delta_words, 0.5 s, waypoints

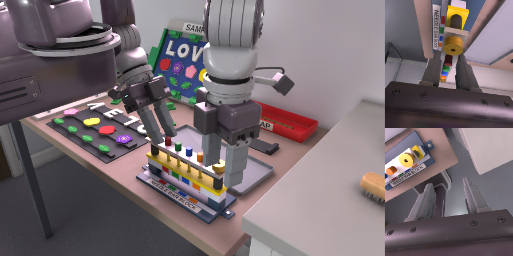R 49 291 404, -1 100 1, 50 1 -87, 50. L -60 342 593, 40 85 -35, 66 0 75, 28. Base. Camera 1239, 0 48 88, 100 -1 0

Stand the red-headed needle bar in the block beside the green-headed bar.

L up 14 away 1 tipaway 0 B500500500
